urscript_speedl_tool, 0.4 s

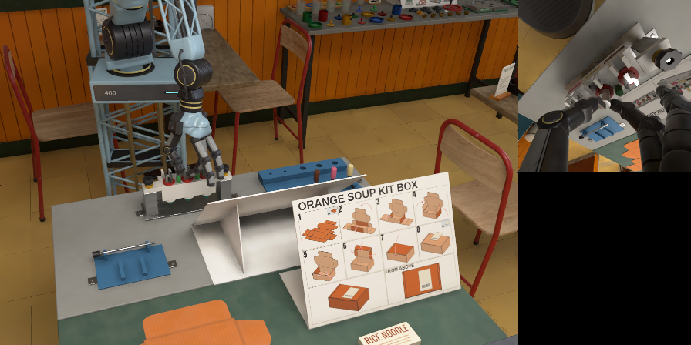R -181 849 1298, -9 98 -20, 92 0 -40, 15, tips 0 -21 175, 30 95 176, 0 17 178, -30 96 176. Base. Camera 1786, 2 55 83, 100 -3 0

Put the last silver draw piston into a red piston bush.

speedl(in_tool([0.004, 0.000, 0.017, 0.00, 0.00, 0.00]), a=5)
rq_move(254)
set_thumb([0.000, 0.000, 0.000])
set_index([0.000, 0.000, 0.000])
set_middle([0.000, 0.000, 0.000])
set_ring([0.000, 0.000, 0.000])
set_base([0.000, 0.000, 0.000])
